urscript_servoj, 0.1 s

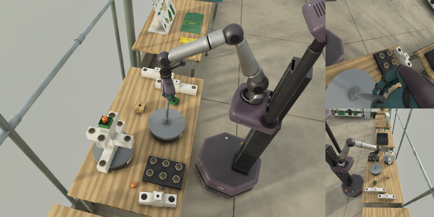R joints -14 36 11 79 13 73 -115, 505 216 368, 19 -21 -96, -66 70 -28, 10, tips 15 29 124, 24 54 125, 6 54 125, -10 40 58, -21 40 53. Torso joints 707. Base. Camera 183 1060 1359, 24 -58 -78, -91 -41 2
servoj([-0.2403, 0.6346, 0.1958, 1.3725, 0.2309, 1.2776, -2.0065])
rq_move(229)
set_thumb([0.015, 0.029, 0.124])
set_index([0.024, 0.054, 0.125])
set_middle([0.006, 0.054, 0.125])
set_ring([-0.010, 0.040, 0.058])
set_little([-0.021, 0.040, 0.053])
set_torso([0.707])
set_base([0.000, 0.000, 0.0000])

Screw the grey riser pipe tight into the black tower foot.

servoj([-0.2902, 0.5434, 0.0726, 1.5101, 0.3709, 1.0074, -1.4651])
rq_move(255)
set_thumb([0.016, 0.044, 0.120])
set_index([0.022, 0.047, 0.123])
set_middle([0.005, 0.047, 0.122])
set_ring([-0.010, 0.041, 0.056])
set_little([-0.021, 0.041, 0.052])
set_base([0.000, 0.000, -0.0001])
